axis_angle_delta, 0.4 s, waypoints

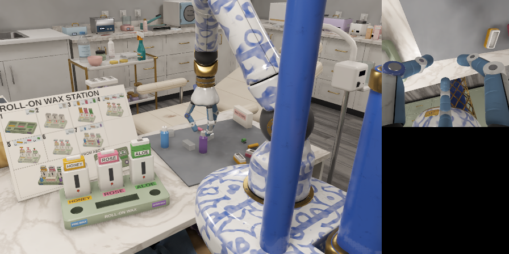R 452 -95 163, -2 0 -100, -75 -66 1, 45, tips 0 -31 146, 26 15 147, -26 15 147. Base. Camera -368 572 622, 74 -55 -39, -59 -81 1

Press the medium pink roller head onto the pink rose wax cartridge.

position: -2.0 -14.0 -5.3; rotation: 0.00 -0.02 -1.00 20.5; gripper: 4.5; thumb: 0.0 0.0 0.0; index: 0.0 0.0 0.0; middle: -0.1 0.0 0.0
base: 0.0 0.0 0.0
